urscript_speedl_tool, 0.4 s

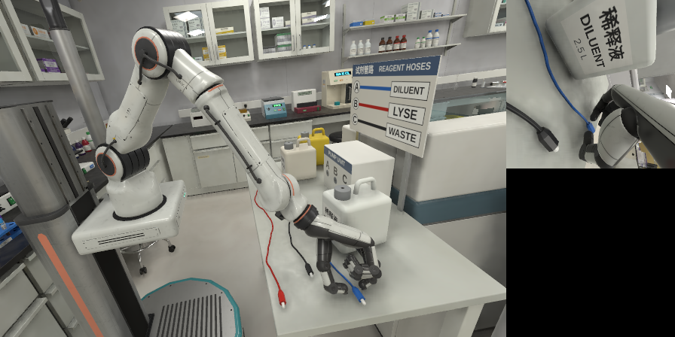R 183 487 370, 9 81 -57, 99 1 17, 13, tips 24 42 155, 24 91 157, 9 62 105, -14 57 94, -30 56 84. Base. Camera 495, -4 38 92, 99 11 0

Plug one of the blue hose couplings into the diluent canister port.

speedl(in_tool([-0.004, 0.007, 0.016, 0.00, 0.00, 0.00]), a=5)
rq_move(230)
set_thumb([0.000, 0.000, 0.000])
set_index([0.000, 0.000, 0.000])
set_middle([0.000, 0.000, 0.000])
set_ring([0.000, 0.000, 0.000])
set_little([0.000, 0.000, 0.000])
set_base([0.000, 0.000, 0.000])
